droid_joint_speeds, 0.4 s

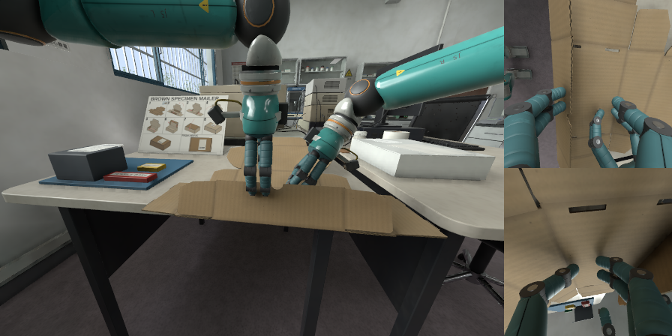R joints 104 54 -85 84 -58 53 40, 550 -37 23, -11 57 -81, -99 0 13, 24, tips 0 -22 146, 12 19 146, -12 21 147. L joints 110 46 -76 110 -103 86 88, 489 30 70, 21 0 -98, 98 -1 21, 67, tips 0 44 146, 12 -40 146, -12 -40 146. Torso joints 370. Base. Head 7 18. Camera 185 11 185, 94 11 -31, 12 -99 0

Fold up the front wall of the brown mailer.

[0.00, 0.00, 0.00, 0.00, 0.00, 0.00, 0.00, 0.80, 0.000, 0.000, 0.000, 0.000, 0.005, 0.000, 0.000, 0.000, 0.000, -0.05, 0.01, 0.08, 0.06, 0.27, 0.07, 0.03, 0.48, 0.000, 0.000, 0.000, 0.000, -0.011, 0.003, 0.000, -0.005, 0.003, 0.000, 0.000, 0.000, 0.000, 0.00, 0.00]
